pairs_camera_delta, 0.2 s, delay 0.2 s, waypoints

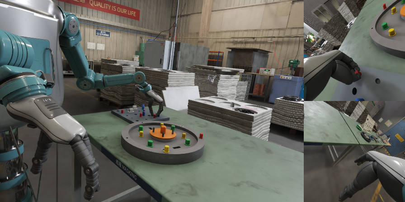R -148 126 323, -9 97 21, 94 15 -31, 96, tips 15 -12 123, 21 106 124, 4 106 125. L 16 74 1085, -10 97 21, -100 -9 -4, 5, tips 15 -36 124, 24 -56 125, 7 -55 125. Base. Camera 342, 9 -97 -21

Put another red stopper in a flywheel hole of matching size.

R: position x=+0 y=+0 z=+0 | L: position x=+5 y=-26 z=-10 grip=-5 thumb thumb_x=+1 thumb_y=-10 thumb_z=-3 index index_x=-1 index_y=+4 index_z=-2 middle middle_x=+0 middle_y=+6 middle_z=-3 | base forward=+0 left=+0 turn_left=+0.0
